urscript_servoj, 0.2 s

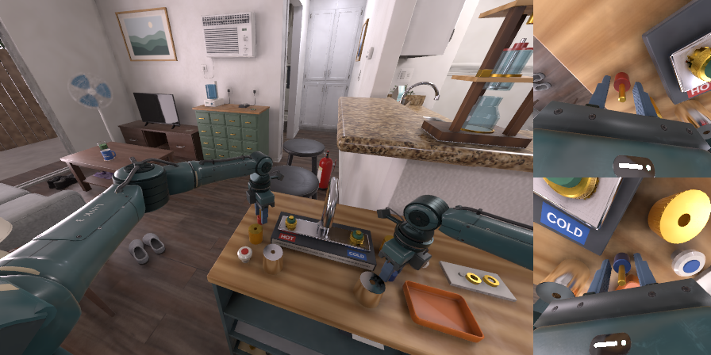R joints 82 39 -95 90 84 -80 6, 501 -191 20, 0 1 -100, 71 -71 0, 41. L joints 84 28 -94 63 89 -82 -11, 586 205 31, -1 -1 -100, -71 -70 1, 41. Torso joints 319. Base. Camera 115 28 490, 81 27 -51, 32 -95 0
servoj([1.4397, 0.6887, -1.6520, 1.5690, 1.4725, -1.3999, 0.1083]) # right
rq_move(161) # right
servoj([1.4660, 0.4935, -1.6381, 1.0924, 1.5493, -1.4254, -0.1858]) # left
rq_move(161) # left
set_torso([0.319])
set_base([0.000, 0.000, 0.0000])

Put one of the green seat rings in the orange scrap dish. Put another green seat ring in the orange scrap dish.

servoj([1.4482, 0.6923, -1.6461, 1.5720, 1.4790, -1.4106, 0.1064]) # right
servoj([1.5211, 0.5067, -1.6093, 1.1182, 1.5661, -1.4961, -0.1763]) # left
